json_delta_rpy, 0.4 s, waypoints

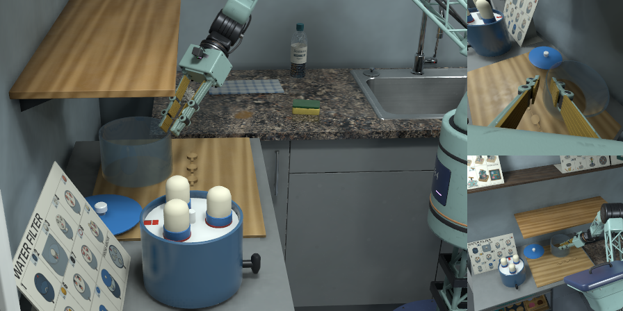R 912 -32 161, 48 59 -65, 77 -64 0, 31. Camera 837 1749 946, -5 -89 -45, -100 5 0

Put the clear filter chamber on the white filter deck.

{"arm": {"position": {"x": 34.7, "y": 33.2, "z": -45.8}, "rotation": {"roll": 0.0, "pitch": -0.5, "yaw": -0.5}}}
